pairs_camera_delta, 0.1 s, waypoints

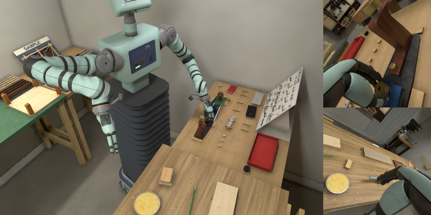R -178 126 901, 5 77 63, 29 60 -75, 81, tips 13 -10 103, 18 89 104, 3 90 105. L 291 65 1540, 6 77 63, -51 -52 68, 19, tips 12 -23 104, 20 -54 105, 5 -54 104. Base. Camera 1081, -5 -77 -63

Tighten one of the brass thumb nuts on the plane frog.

R: position x=+0 y=+1 z=-1 rotation rx=+0.1 ry=+0.0 rz=+0.0 | L: position x=-1 y=+0 z=+1 rotation rx=+1.4 ry=+19.7 rz=+17.7 grip=-14 thumb thumb_x=+2 thumb_y=-16 thumb_z=-4 index index_x=-1 index_y=+11 index_z=-3 middle middle_x=+0 middle_y=+7 middle_z=-2 | base forward=+0 left=-1 turn_left=+0.0
